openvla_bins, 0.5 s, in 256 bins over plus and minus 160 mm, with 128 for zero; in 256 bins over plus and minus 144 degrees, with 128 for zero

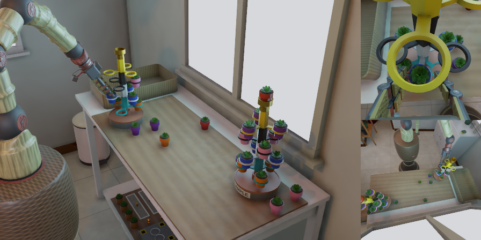R -343 -135 1850, 45 63 63, 47 43 -77, 60. Base. Camera 992, -2 -87 -50

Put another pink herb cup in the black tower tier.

106 117 98 127 127 130 115 128 128 128
